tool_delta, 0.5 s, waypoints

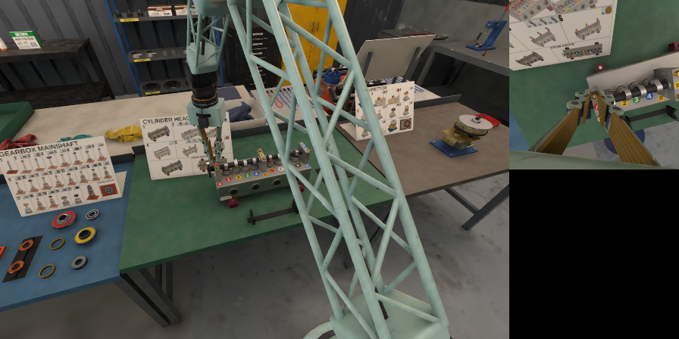R -171 607 740, 0 100 0, 99 0 -13, 19. Base. Head -16 43. Camera 1621, 0 68 73, 100 0 0

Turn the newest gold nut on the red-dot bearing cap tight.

R500500499500500497481 B500500500
